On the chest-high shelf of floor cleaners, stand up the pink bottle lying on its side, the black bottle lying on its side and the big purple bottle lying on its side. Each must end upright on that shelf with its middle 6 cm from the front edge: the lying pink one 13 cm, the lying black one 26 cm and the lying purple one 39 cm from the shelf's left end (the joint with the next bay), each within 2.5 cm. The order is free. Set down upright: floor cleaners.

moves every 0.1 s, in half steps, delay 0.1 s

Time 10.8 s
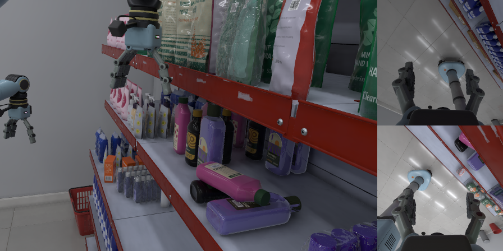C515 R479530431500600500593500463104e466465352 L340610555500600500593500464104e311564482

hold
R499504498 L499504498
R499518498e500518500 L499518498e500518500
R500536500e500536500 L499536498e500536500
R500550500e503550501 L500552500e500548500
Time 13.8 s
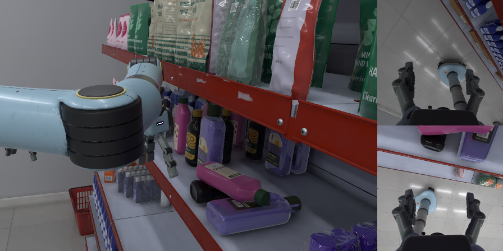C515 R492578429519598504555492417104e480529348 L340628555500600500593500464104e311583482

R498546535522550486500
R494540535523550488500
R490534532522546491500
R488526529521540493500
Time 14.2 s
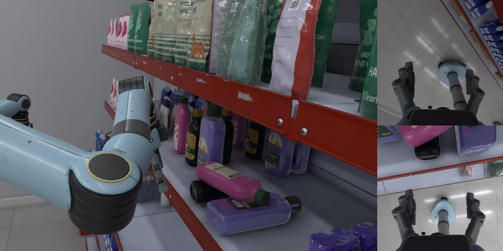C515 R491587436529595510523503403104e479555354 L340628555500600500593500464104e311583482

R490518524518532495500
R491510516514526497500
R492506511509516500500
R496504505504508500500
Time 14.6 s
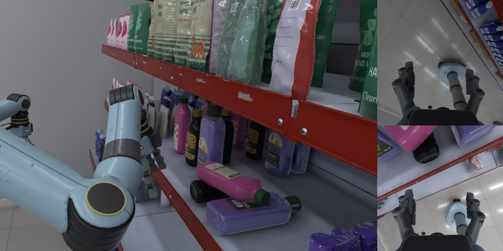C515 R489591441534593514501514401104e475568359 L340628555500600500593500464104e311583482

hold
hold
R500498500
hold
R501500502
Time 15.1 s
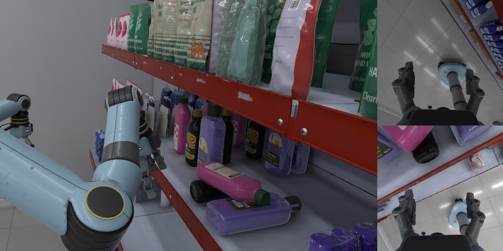C515 R489591441534593514499515401104e474570360 L340628555500600500593500464104e311583482

R504504507505500509500
R511510517512502519500
R519518526518502529500
R520522534524502537500
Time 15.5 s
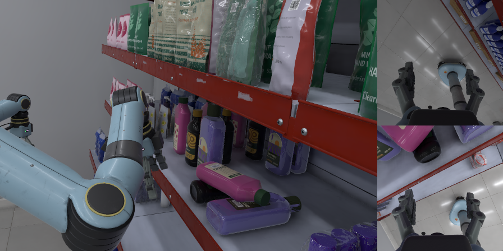C515 R490592443529594517498519402104e475568359 L340628556500600500593500464104e311583482

R525518539528502544500
R529512541532504548500
R532502540533504550500
R535492536535506549500
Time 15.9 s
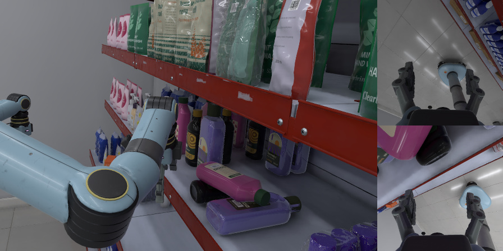C515 R495596450502594533489533406104e477561356 L340628555500600500593500464104e311583482

R539476531532508548500
R543460525529508550500
R551442516523510551500
R560430507518514551500
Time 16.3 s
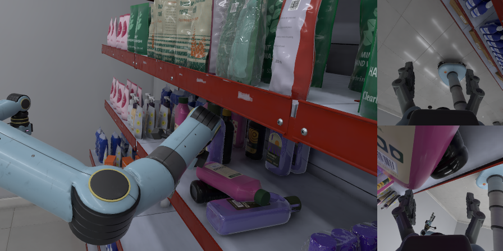C515 R503592456473580553471545416104e477563360 L340628555500600500593500464104e311583482

R567434498508518550500
R568446491500520547500
R564466489493522542500
R561480486486524534500
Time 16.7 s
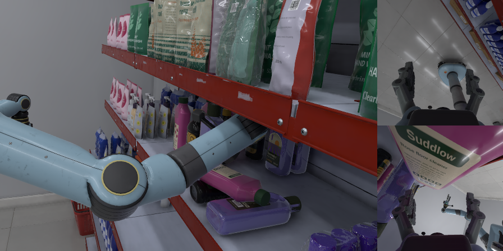C515 R516580456454562563446537424104e479562376 L340628555500600501593500464104e311583482

R549498485482522521500
R535508486479518511500
R519510490
hold
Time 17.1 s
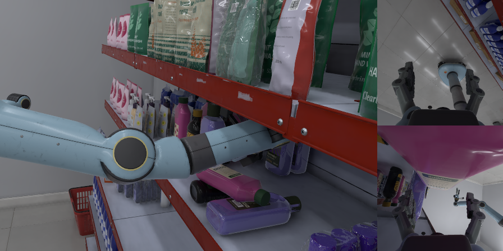C515 R526579454452560564431518430104e480553388 L340628555500600501593500464104e311583482

hold
R501498497497500499500
R501498497
hold
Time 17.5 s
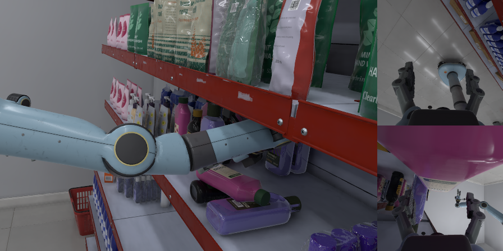C515 R527579453452562562430516431104e480552389 L340628555500600500593500464104e311583482

hold
R503494501498508510500
R508492502495516516500
R515500494491514509500
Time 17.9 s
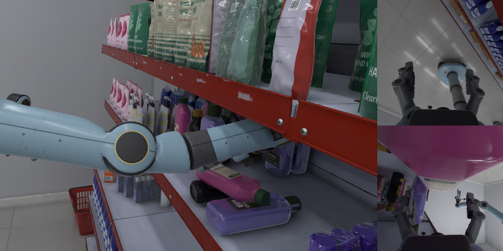C515 R527579453452561563428513432104e480551390 L340628555500600500593500464104e311583482

R522516482486508496500
R524536473475504484500
R523548472464502478500
R521550475461500478500
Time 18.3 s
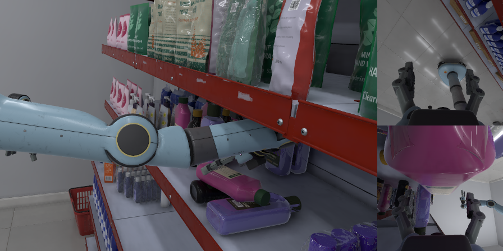C515 R531582451456567560423507436104e480548391 L340628555500600500593500464104e311583482

R517542480465500480500
R512532485472500485500
R509522486478500489460
R505510493487500493460
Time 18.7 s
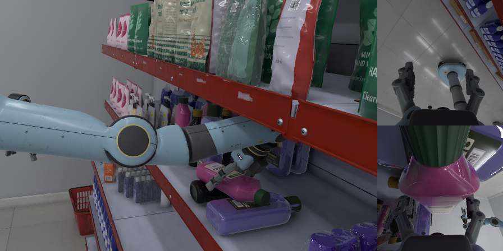C515 R535591446467585541424501435104e480549394 L340628556500600500593500464104e311583482

R501504497495500496460
R500500500500500500460
R499500498500500500460
R499500498500500500490
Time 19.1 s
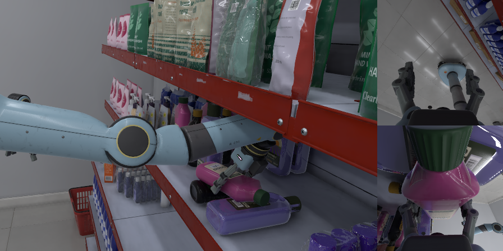C515 R535592445469588537424500435079e479549395 L340628556500600500593500464104e311583482

R499500498500500500490
R499500498501500502490
hold
hold
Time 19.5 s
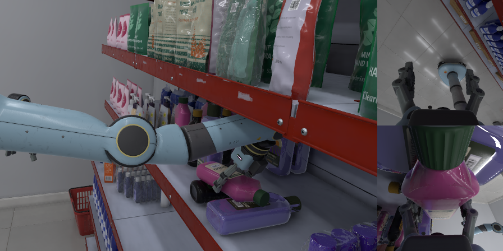C515 R535592445469588537424500435074e479549395 L340628555500600500593500464104e311583482

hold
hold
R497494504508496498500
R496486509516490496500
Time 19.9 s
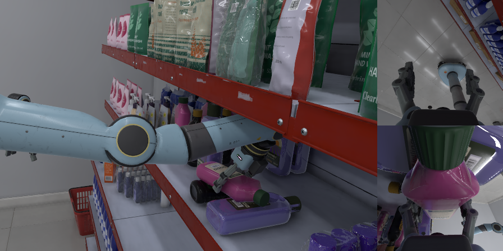C515 R535592445469588537424500435074e479549395 L340628555500600500593500464104e311583482

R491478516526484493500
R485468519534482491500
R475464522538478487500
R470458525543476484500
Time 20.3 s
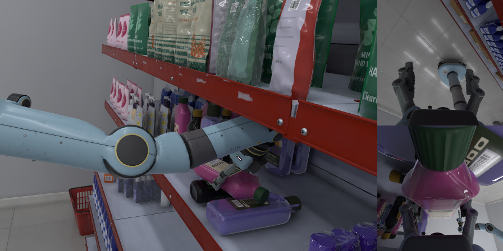C515 R534589448469583547430514430074e479554389 L340628556500600500593500464104e311583482

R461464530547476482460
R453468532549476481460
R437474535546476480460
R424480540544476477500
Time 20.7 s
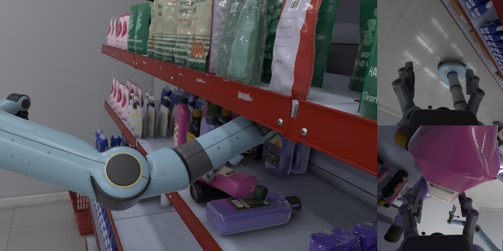C515 R527582454470569565446544428081e479560374 L340628555500600500593500464104e311583482

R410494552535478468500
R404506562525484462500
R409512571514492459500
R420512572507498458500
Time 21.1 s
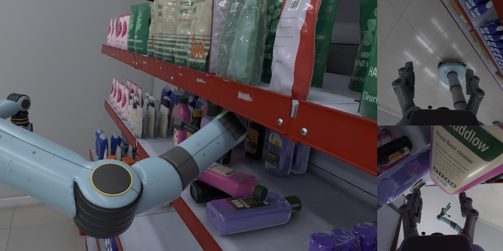C515 R510581465474559576469570435081e478560358 L340628555500600500593500464104e311583482

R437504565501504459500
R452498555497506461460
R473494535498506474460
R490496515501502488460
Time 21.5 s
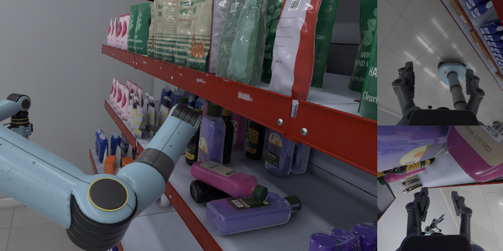C515 R497582478492563577490577437045e475568361 L340628555500600500593500464104e311583482

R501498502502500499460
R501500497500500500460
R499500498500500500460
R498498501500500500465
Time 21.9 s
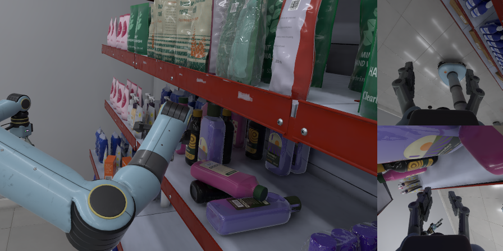C515 R496582479496563577493577437035e474571363 L340628555500600500593500464104e311583482

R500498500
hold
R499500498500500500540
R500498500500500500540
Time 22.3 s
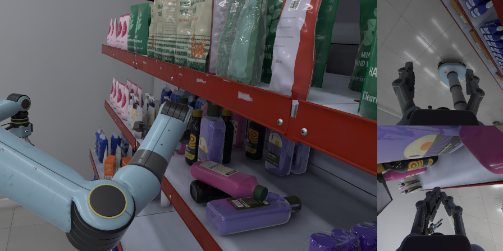C515 R496582480496563577493577437000e474571364 L340628555500600500593500464104e311583482

R500498500500500500540
R500498500500500500540
R499500498500500500540
R499498498500500500540
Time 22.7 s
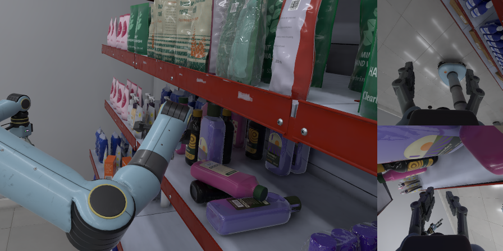C515 R496582480496563577493577437036e474571364 L340628556500600500593500464104e311583482

R497498499500500500540
R498498501500500500540
hold
hold
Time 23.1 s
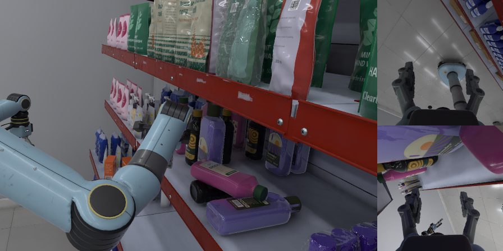C515 R496582480496563577493577436092e474571364 L340628555500600500593500464104e311583482

R499500498
R504502491498500505500
R512506480497500515500
R523510463495500530500
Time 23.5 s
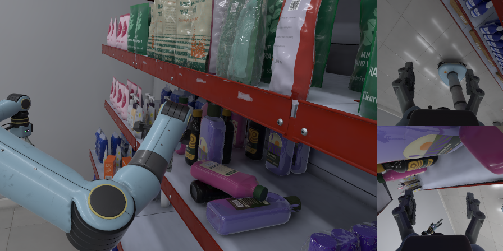C515 R496582479495564577492577436104e474570364 L340628555500600500593500464104e311583482

R532514449494500544500
R541506433490502553500
R549496422485504558500
R564484423482508555500
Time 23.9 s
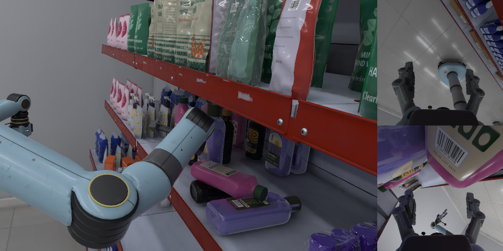C515 R502584470478563574471568433104e477564359 L340628555500600500593500464104e311583482

R578474438481514553500
R579476456482518543500
R569488472482518530500
R546498485485512515500
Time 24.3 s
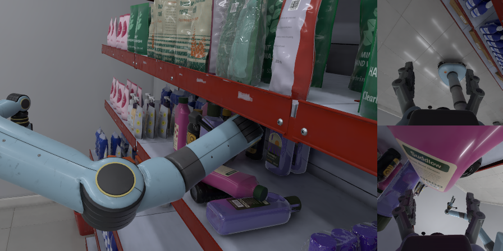C515 R517580457461560570444545430104e479561367 L340628555500600501593500464104e311583482

R520498494
hold
hold
hold
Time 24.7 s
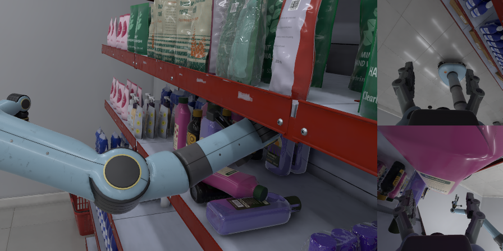C515 R523580455461562568438536431104e479560375 L340628555500600500593500464104e311583482

R504498498496502509500
R507496496491500518500
R518500491490500512500
R524510485492500498500
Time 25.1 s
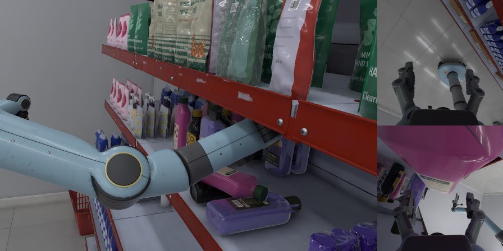C515 R524579454457562566436531430104e479559379 L340628555500600501593500464104e311583482

R529528482483504482500
R529542487473508476500
R524544494471510475500
R520540499473510478500
